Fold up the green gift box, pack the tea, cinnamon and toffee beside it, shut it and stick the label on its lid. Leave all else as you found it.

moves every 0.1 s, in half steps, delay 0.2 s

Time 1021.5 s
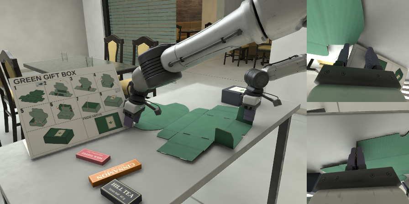C519 R596604489492600499440494420002e679535497 L469604489473595514453500412044e501528409

hold
hold
hold
hold
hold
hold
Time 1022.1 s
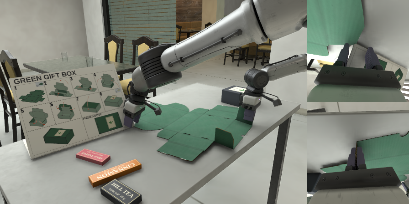C519 R596604489492600499440494420002e679535497 L469604489473595514453500412044e501528410

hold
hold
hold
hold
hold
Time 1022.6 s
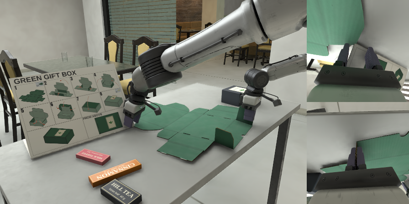C519 R597604489492600499440494420002e679535497 L469604489473595514453500412044e501528410

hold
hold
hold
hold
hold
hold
